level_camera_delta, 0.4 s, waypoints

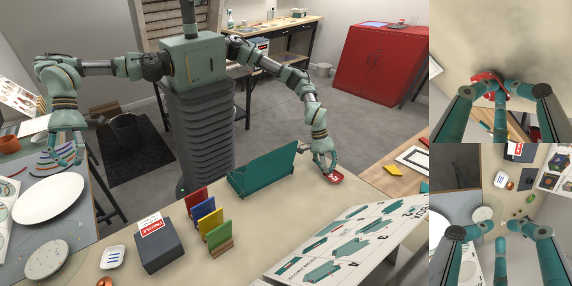R -446 393 440, 4 82 -57, 5 -57 -82, 25, tips 0 -21 147, 18 10 146, -18 10 147. L 433 669 608, 25 87 -42, -45 49 75, 7, tips 0 15 146, 9 -5 147, -8 -5 147. Base. Camera 1549, -4 63 78, 100 7 0

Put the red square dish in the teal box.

R501500500500500500501t500500500i500500500m499500500 L500496502501500501495t500484492i477514484m523514484 B500501500
